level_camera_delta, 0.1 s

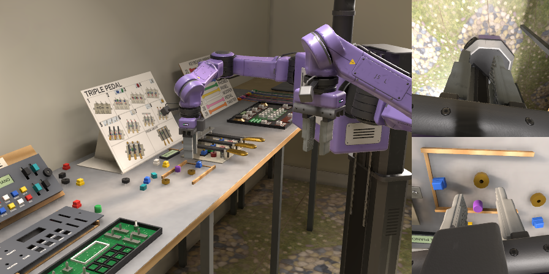R -50 521 1514, 1 100 1, -23 1 -97, 40. L 235 333 1003, 0 100 0, -76 0 65, 27. Base. Camera 597, 0 30 96, 100 0 0

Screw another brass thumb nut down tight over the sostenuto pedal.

R500512496499497501500 L500499500 B500500500
